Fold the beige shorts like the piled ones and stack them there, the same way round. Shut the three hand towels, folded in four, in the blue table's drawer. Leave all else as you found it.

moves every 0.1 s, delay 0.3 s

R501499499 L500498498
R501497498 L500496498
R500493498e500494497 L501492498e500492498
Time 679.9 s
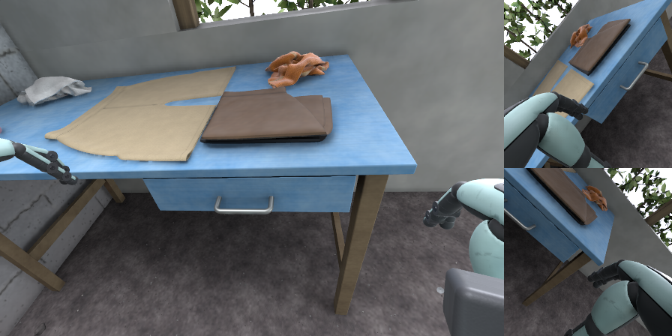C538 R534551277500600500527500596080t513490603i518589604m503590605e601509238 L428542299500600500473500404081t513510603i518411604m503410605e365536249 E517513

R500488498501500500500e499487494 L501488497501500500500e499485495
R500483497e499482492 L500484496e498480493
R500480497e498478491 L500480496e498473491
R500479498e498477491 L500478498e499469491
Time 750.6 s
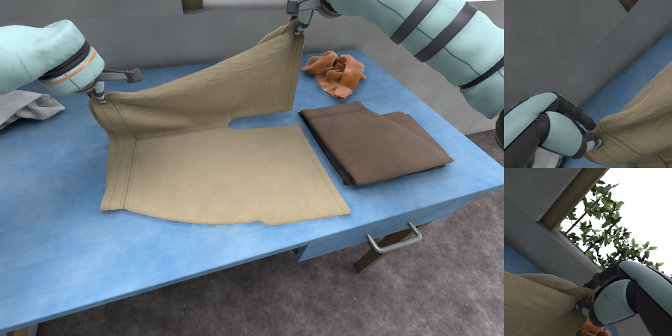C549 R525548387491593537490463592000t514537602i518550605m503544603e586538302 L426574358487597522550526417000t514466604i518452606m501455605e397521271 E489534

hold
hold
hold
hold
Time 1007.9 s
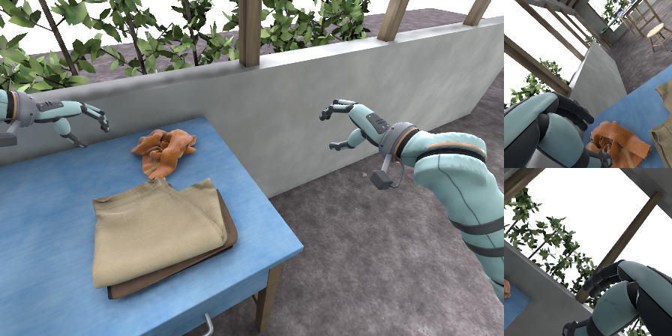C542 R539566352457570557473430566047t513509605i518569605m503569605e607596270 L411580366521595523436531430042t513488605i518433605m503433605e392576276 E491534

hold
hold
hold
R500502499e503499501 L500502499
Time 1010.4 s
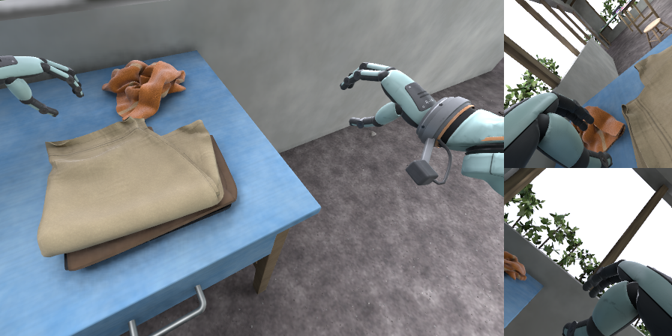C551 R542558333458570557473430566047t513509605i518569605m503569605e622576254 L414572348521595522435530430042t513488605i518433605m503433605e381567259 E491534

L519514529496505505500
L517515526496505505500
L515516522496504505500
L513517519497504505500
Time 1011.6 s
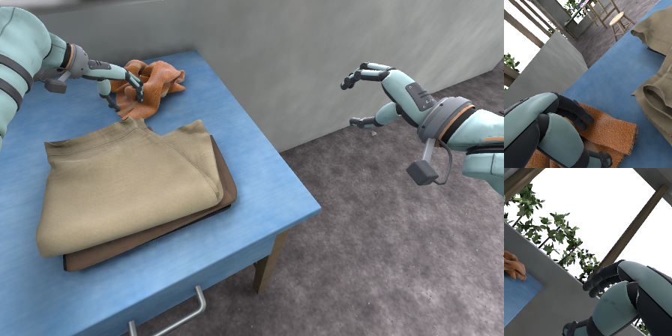C551 R542558333458570557473430566047t513509605i518569605m503569605e622576254 L429591373507600504420508440042t513488605i518434606m503433605e417551287 E491534

hold
hold
L499498494502500498500
L497498490503501496500t500501500i500499500
L494500487504502494500
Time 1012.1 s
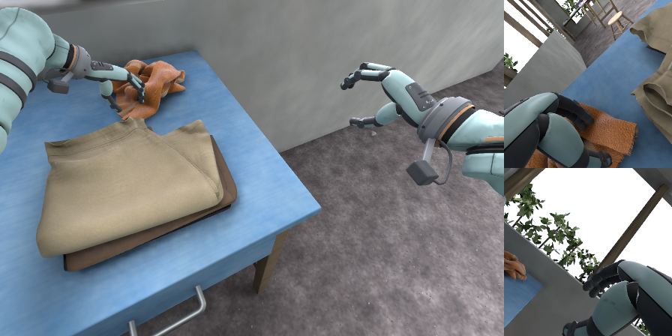C551 R542558333458570557473430566047t513509605i518569605m503569605e622576254 L429591373506600504420507440041t513488605i518434606m503433605e417551287 E491534

L494500485506503492500
L496500486506503492500
L497501489506503492500
L498507491506503491500
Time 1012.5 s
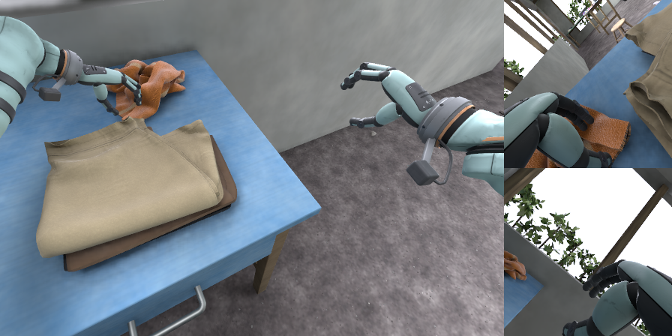C551 R542558333458570557473430566047t513509605i518569605m503569605e622576254 L428591369514598510420518443042t513488605i518433605m503433605e407562282 E491534

L499511492506503491500
L501509495504502493500
L502505497503501495500
L504502499
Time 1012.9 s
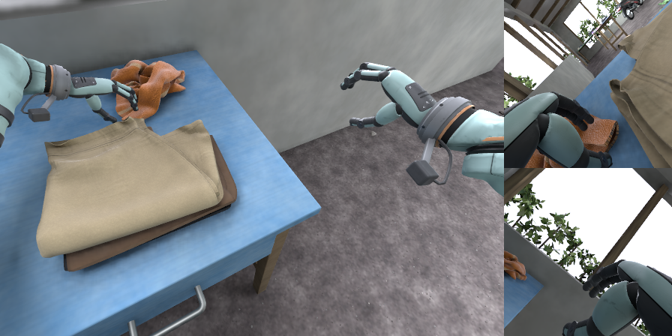C551 R542558333458570557473430566047t513509605i518569605m503569605e622576254 L427594366527594518421533449043t513488605i518433605m503433605e403570277 E491534

L504500500
L502499499500501500500
hold
L500499499
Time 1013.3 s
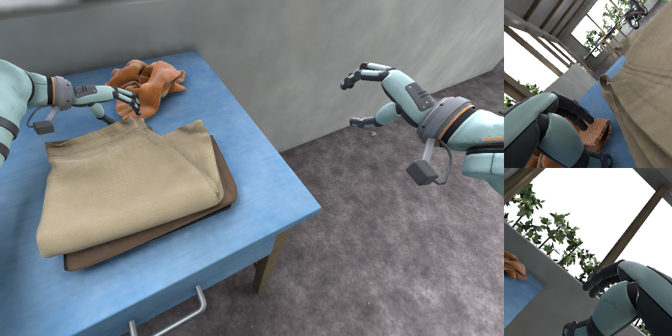C551 R542558333458570557473430566047t513509605i518569605m503569605e622576254 L428596366532593520422538450043t513488605i518433605m503433605e403572276 E491534

hold
Lt500497500i500503500m500503500
Lt500495500m500502500
Lt501481497i500512498m500506499
Lt503466489i499522494m500512497
Lt504464485i499525492m500514496
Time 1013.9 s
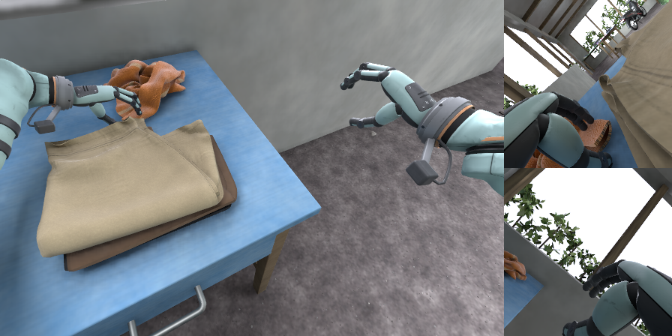C551 R542558333458570557473430566047t513509605i518569605m503569605e622576254 L428596366532593520421537451041t513488605i518434606m503434605e404572277 E491534

Lt504468483i499523491m500515495
Lt503480489m500511497
Lt503480489i500519492m501509498
Lt503479488i500520491m501509498
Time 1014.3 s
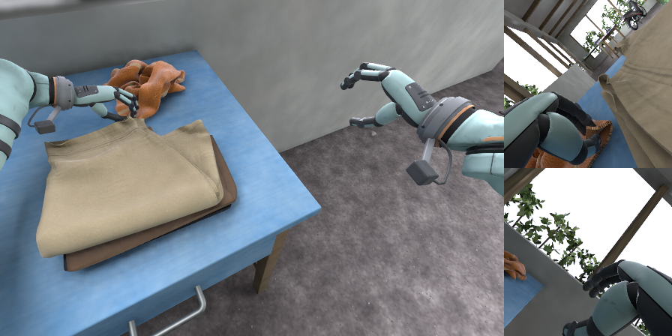C551 R542558333458570557473430566047t513509605i518569605m503569605e622576254 L429596366532593520421538451001t514462599i517450602m503447602e404572276 E491534

Lt503478486i500522490m501510496
Lt504477486i501523489m500511496
Lt504476485i501524488m500512496
Li500524487
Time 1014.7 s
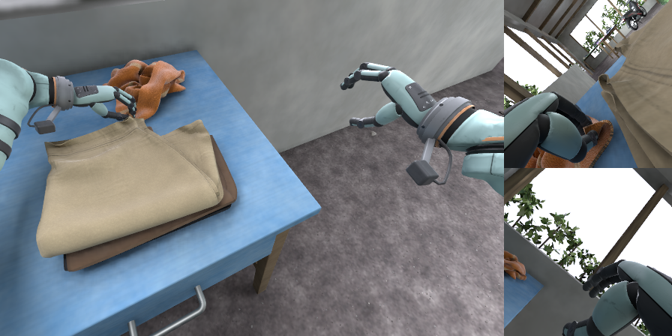C551 R542558333458570557473430566047t513509605i518569605m503569605e622576254 L428596366532593520421538451000t514460599i515450603m504450603e404572276 E491534

Lt503475484i499525487m501512495
Lt503475483i499526487m501513494
hold
Lt503474483i499526486
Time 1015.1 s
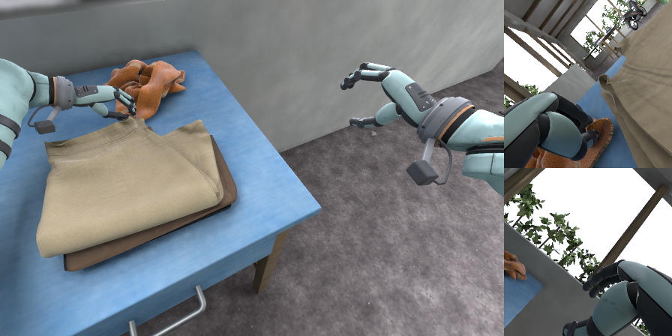C551 R542558333458570557473430566047t513509605i518569605m503569605e622576254 L428596366532593520421538451000t515459600i517450604m504451604e404572276 E491534

Lt503473482i499527485
Lm499513493
L500497498
L499493499500499500500
L498487500500498500500
L497479500500497500500
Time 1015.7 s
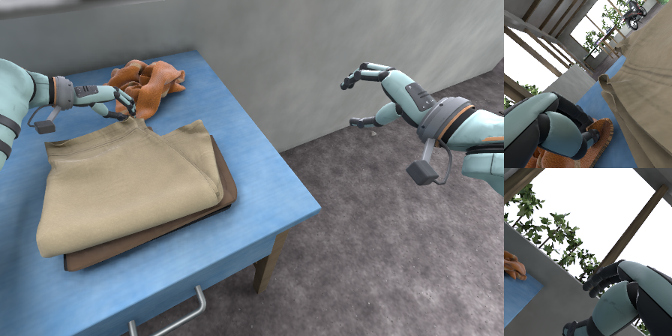C551 R542558333458570557473430566047t513509605i518569605m503569605e622576254 L429596366532593520421538451000t516460600i518451605m507452604e404572276 E491534

L496473500500496500500
L496469501500496500500
L496466501500496499500
L496464501501496498500
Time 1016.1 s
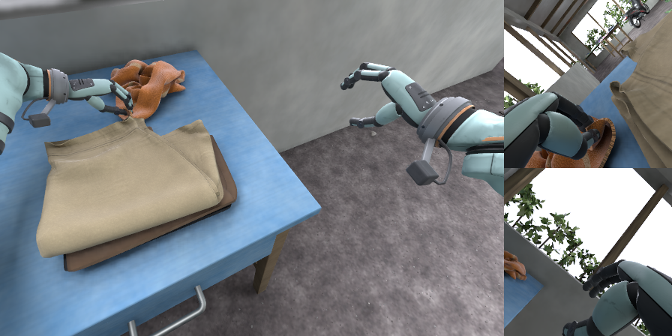C551 R542558333458570557473430566047t513509605i518569605m503569605e622576254 L427590367531593521423537448000t516460600i518451605m508452605e402569276 E491534

L495461501503495497500
L496458501504493497500
L495455501504493496500
L495453501504493495500
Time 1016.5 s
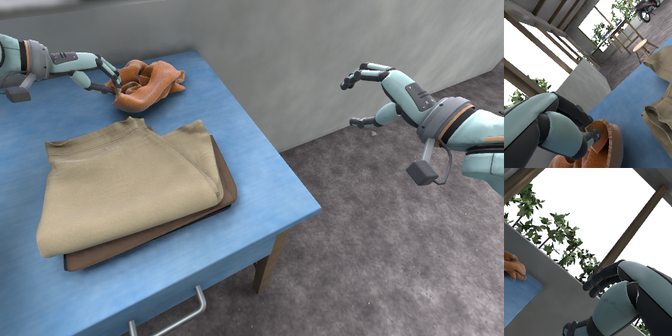C551 R542558333458570557473430566047t513509605i518569605m503569605e622576254 L426575368531592524427539444000t516460600i518451605m508452605e399563277 E491534

L496451501505492495500
L496451500505493496500i498527485
L495452498504493496500
L495453496505492496500
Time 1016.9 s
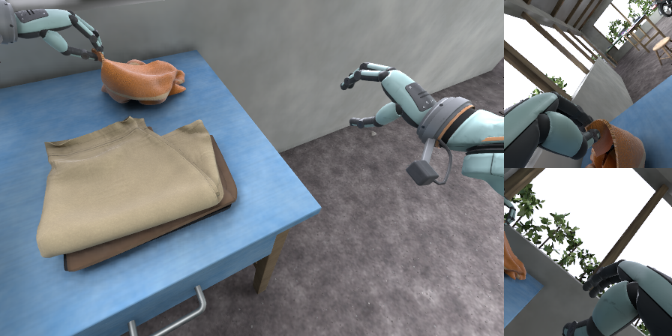C551 R542558333458570557473430566047t513509605i518569605m503569605e622576254 L424555370534588533437547438000t517460600i518451605m508452605e397557277 E491534

L493453494506491496500t502472481
L491452491506492496500
L489452489505492497500
L486453486506491497500i498528484m497512494
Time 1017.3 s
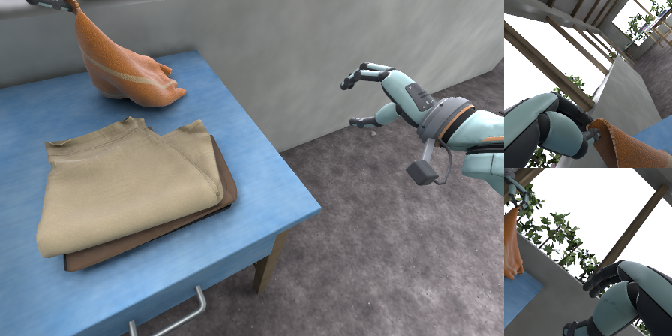C551 R542558333458570557473430566047t513509605i518569605m503569605e622576254 L421534370534584543447555435000t518460600i518451605m508453604e394549276 E491534

L484454485506491496500e489483490
L481457484506491496500
L480461482506492497500t499476483
L480468481505492497500t499476483
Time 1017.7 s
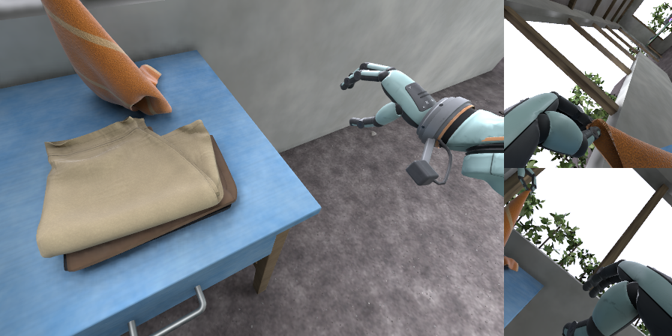C551 R542558333458570557473430566047t513509605i518569605m503569605e622576254 L415513365532578554459563434000t519458600i518451606m507454604e389541272 E491534

L480474482505491497500
L479479483504490499500
L476481481502490500500
L473482477502490499500
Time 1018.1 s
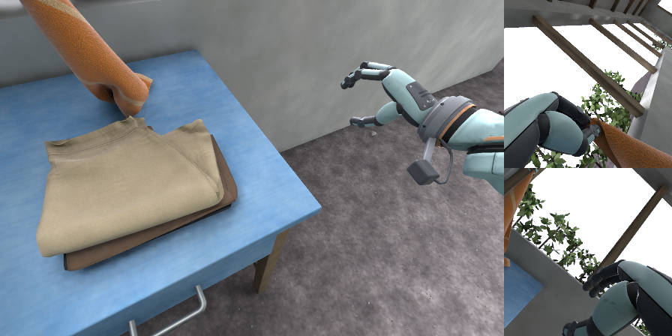C551 R542557333458570557473430566047t513509605i518569605m503569605e622576254 L406498358528571564472570435000t521457599i518451606m507456603e384537267 E491534

L471482474502490499500
L468483472502490500500
L466486472502491500500
L464488471502491500500m498506497
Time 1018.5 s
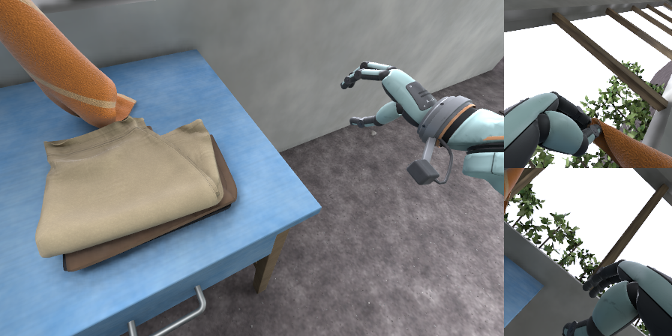C551 R542557333458570557473430566047t513509605i518569605m503569605e622576254 L396491351520569570482573434000t521457599i517451606m507456603e379534260 E491534

L463489470501490500500t497475482
L461491467501490500500m499505498
L461493467502490500500t497475482i499527484
L469496474502492500500
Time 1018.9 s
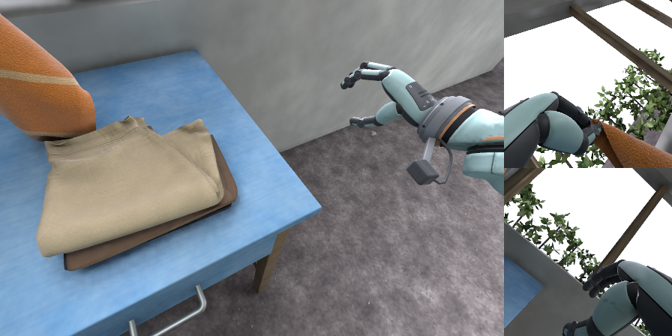C551 R542557333458570557473430566047t513509605i518569605m503569605e622576254 L378484338508566575493575434000t522457599i517453605m505462600e372532247 E491534

L479497483501495500500t497475482
L490498492
hold
hold
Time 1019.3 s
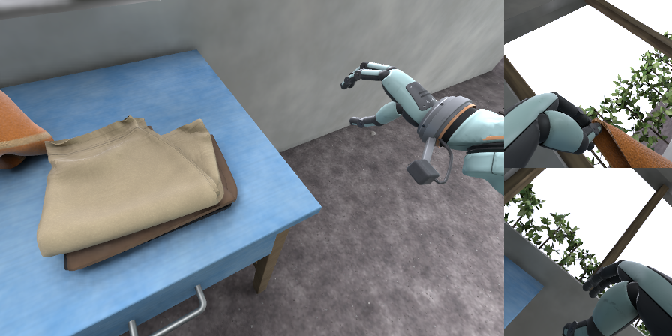C551 R542557333458570557473430566047t513509605i518569605m503569605e622576255 L363482327498564577502577436000t523455599i517453605m504466598e368532237 E491534

hold
hold
hold
L501499498
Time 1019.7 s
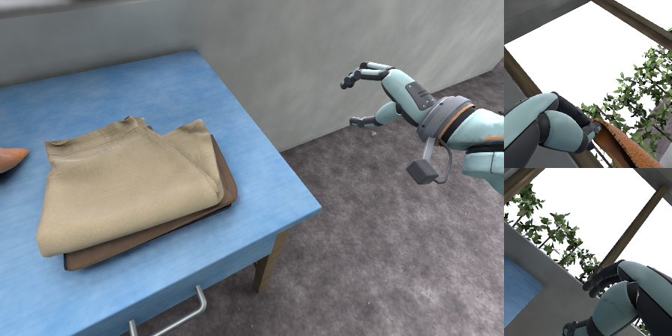C551 R542557333458570557473430566047t513509605i518569605m503569605e622576254 L361482325498564577502577436000t523455599i517453605m504466598e368532236 E491534

hold
hold
hold
hold
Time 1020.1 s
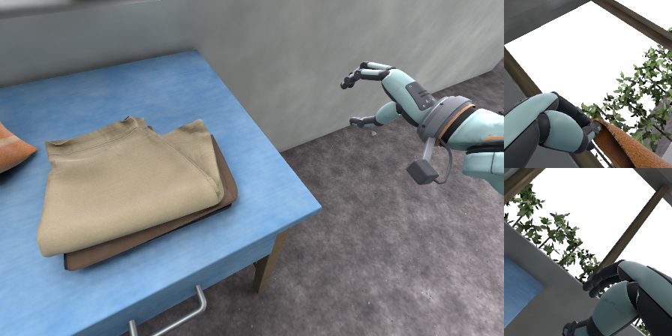C551 R542557333458570557473430566047t513509605i518569605m503569605e622576254 L361482325498564577502577436000t523455599i517453605m504466598e368532236 E491534

hold
hold
L501499490500499500500
L502499481
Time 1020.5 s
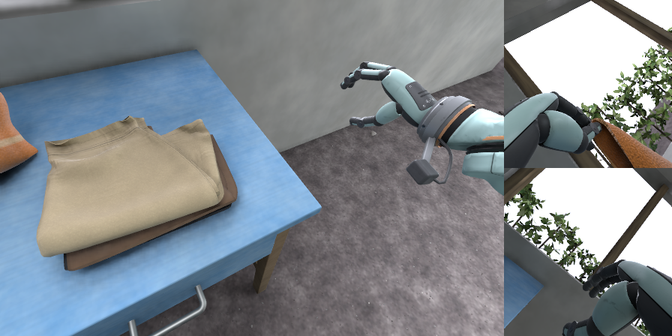C551 R542557333458570557473430566047t513509605i518569605m503569605e622576254 L361482325498564577502577436000t523455599i517453605m504466598e368532236 E491534

L503499471499499500500e495503479
L503499463499499499500e495508480
L503499460499499499500e496513486
L504500461499499500500e496514492
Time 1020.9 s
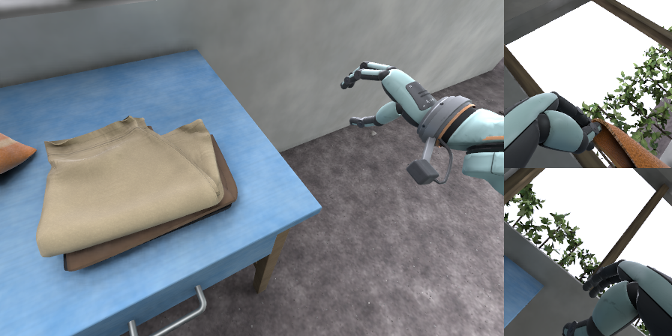C551 R542557333458570557473430566047t513509605i518569605m503569605e622576254 L361482320497564577503577436000t523455599i517453605m504466598e366532229 E491534

L504499462499498500500
L503498459499498500500
L503501459498499500500m500500501
L503500461498499500500
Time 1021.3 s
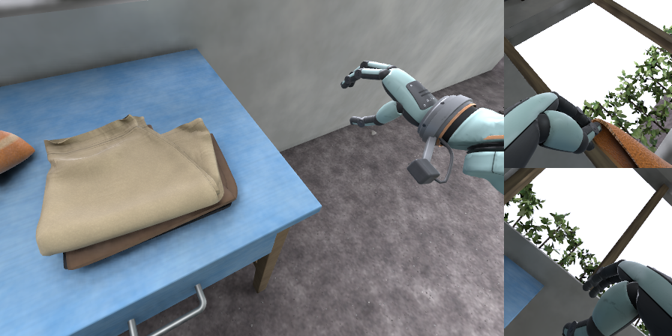C551 R542558334458570557473430566047t513509605i518569605m503569605e622576254 L362483304495564576505577436000t523455599i516453605m504466598e364540224 E491534

L503499461498498500500
L503499461i499528484e499503494
L503499460498499500500t496476482e499503494
L503499462498498499500e499500493
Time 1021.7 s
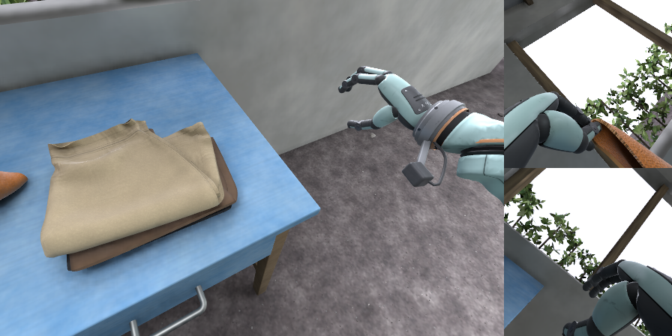C550 R542559334458570557473430566047t513509605i518569605m503569605e621577255 L362485287493565576506576435000t523455599i516453605m504467598e363544222 E491534

L502498470
L502498479t496475482
L502498489
Lm500501500
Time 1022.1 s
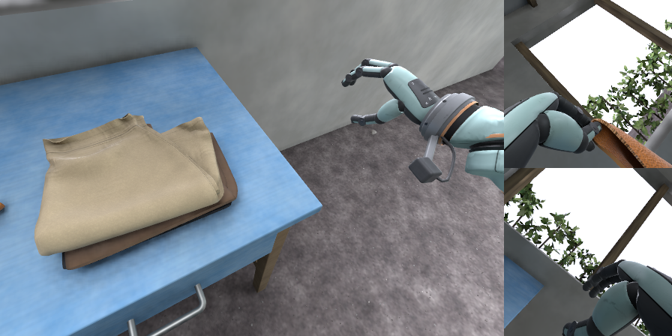C551 R542556332458570557473430566047t513509605i518569605m503569605e622574254 L363482269491566574509575434000t523455599i517453605m504467598e363542217 E491534

hold
hold
hold
hold
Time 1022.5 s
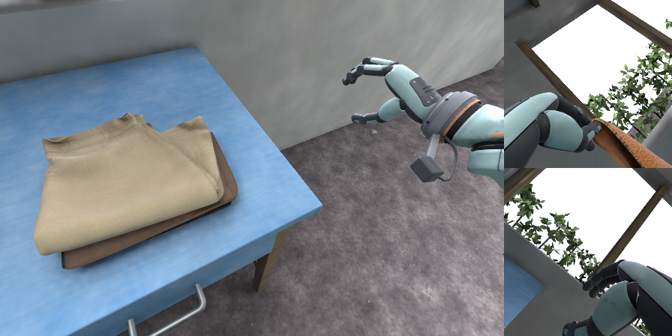C551 R542556332458570557473430566047t513509605i518569605m503569605e622575255 L363482266492567574509574434000t523454599i517453605m504467599e363542217 E491534

L502498499 B500501500
L503498501 B499502501
L503499502 B498502502
L504498502 B498503502
